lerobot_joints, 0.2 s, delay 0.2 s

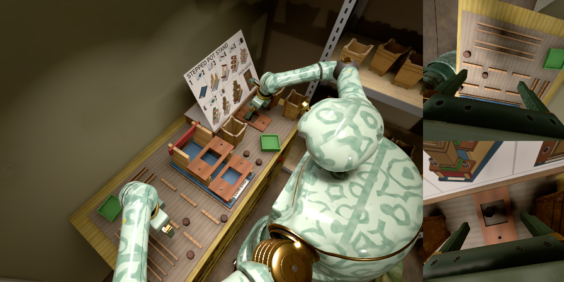R joints 90 73 -97 113 94 -78 -114, 476 -373 886, 25 0 -97, 0 -100 0, 110. L joints 119 69 -106 118 132 -108 -8, 425 332 1005, 0 0 -100, 100 0 0, 110. Torso joints 296. Base. Camera 148 371 1739, 37 -44 -82, -79 -61 -3
{"right_j1.pos": 90.4, "right_j2.pos": 73.4, "right_j3.pos": -96.6, "right_j4.pos": 112.7, "right_j5.pos": 93.8, "right_j6.pos": -78.5, "right_j7.pos": -114.4, "right_grip.pos": 100, "left_j1.pos": 119.1, "left_j2.pos": 69.2, "left_j3.pos": -106.4, "left_j4.pos": 117.6, "left_j5.pos": 131.8, "left_j6.pos": -108.1, "left_j7.pos": -8.3, "left_grip.pos": 100, "t1.pos": 296.3, "forward.pos": 0.0, "left.pos": 0.0, "turn_left.pos": 0.0}

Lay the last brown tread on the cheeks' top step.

{"right_j1.pos": 87.2, "right_j2.pos": 72.6, "right_j3.pos": -97.4, "right_j4.pos": 111.5, "right_j5.pos": 89.6, "right_j6.pos": -74.4, "right_j7.pos": -114.6, "right_grip.pos": 100, "left_j1.pos": 119.1, "left_j2.pos": 69.2, "left_j3.pos": -106.4, "left_j4.pos": 117.5, "left_j5.pos": 131.9, "left_j6.pos": -108.1, "left_j7.pos": -8.4, "left_grip.pos": 100, "t1.pos": 296.4, "forward.pos": -0.1, "left.pos": -0.1, "turn_left.pos": 0.0}
